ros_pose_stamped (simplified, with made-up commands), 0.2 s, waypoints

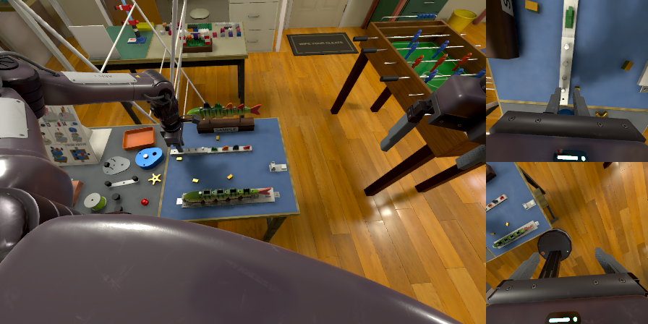R 387 -218 1229, 0 0 -100, 0 -100 0, 110. L 476 398 864, -2 3 -100, -93 -37 1, 23. Base. Head 18 59. Camera 121 22 1499, 49 16 -86, 30 -95 0
right_pose: {position: {x: 0.3868, y: -0.2175, z: 1.2287}, orientation: {x: 1.000, y: 0.000, z: -0.001, w: 0.001}}
right_gripper: {position: 0.1100}
left_pose: {position: {x: 0.4759, y: 0.3981, z: 0.8636}, orientation: {x: -0.826, y: 0.563, z: 0.015, w: 0.006}}
left_gripper: {position: 0.0228}
base: {forward: 0.0000, left: 0.0000, turn_left: 0.000}
head: {pan: 0.307, tilt: 1.028}

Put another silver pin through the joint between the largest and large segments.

right_pose: {position: {x: 0.3865, y: -0.2179, z: 1.2288}, orientation: {x: 1.000, y: 0.000, z: -0.001, w: 0.000}}
left_pose: {position: {x: 0.4803, y: 0.4018, z: 0.8595}, orientation: {x: -0.827, y: 0.562, z: 0.016, w: 0.008}}
